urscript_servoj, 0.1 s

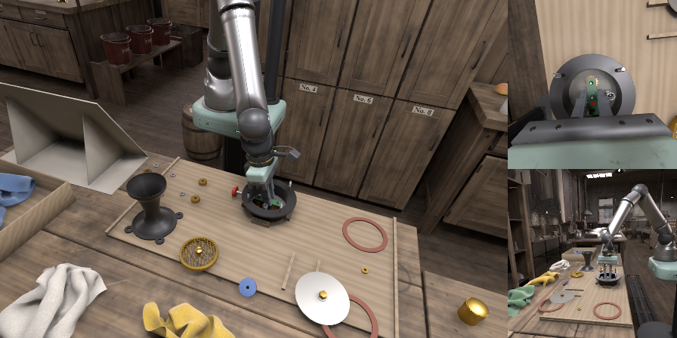R joints -26 34 9 111 16 29 110, 440 325 48, 0 26 -97, 100 2 0, 17. Torso joints 538. Camera 1011 462 610, -74 -24 -62, -36 93 6
servoj([-0.4607, 0.5913, 0.1602, 1.9324, 0.2711, 0.4986, 1.9130])
rq_move(215)
set_torso([0.538])

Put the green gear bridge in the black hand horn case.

rq_move(180)
